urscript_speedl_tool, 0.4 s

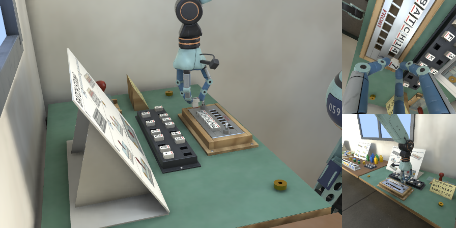R 36 403 1101, -1 100 0, -97 -1 -25, 19, tips 0 -31 148, 9 6 147, -9 6 147. Base. Camera 1307, -2 38 92, 100 5 0

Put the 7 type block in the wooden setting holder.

speedl(in_tool([0.002, -0.025, 0.007, 0.00, 0.00, 0.00]), a=5)
rq_move(248)
set_thumb([0.000, 0.000, 0.000])
set_index([0.000, 0.000, 0.000])
set_middle([0.000, 0.000, 0.000])
set_base([0.000, 0.000, 0.000])
